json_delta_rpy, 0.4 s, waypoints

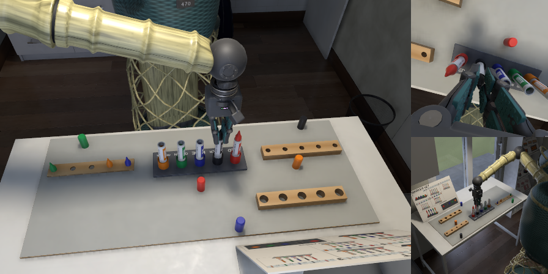R 652 -39 144, 0 0 -100, -20 -98 0, 12. Camera 1170 -268 781, -61 22 -76, 32 95 2

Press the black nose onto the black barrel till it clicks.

{"arm": {"position": {"x": -0.4, "y": 0.3, "z": -8.8}, "rotation": {"roll": 0.1, "pitch": 0.1, "yaw": 0.0}, "grip": 0.00}}
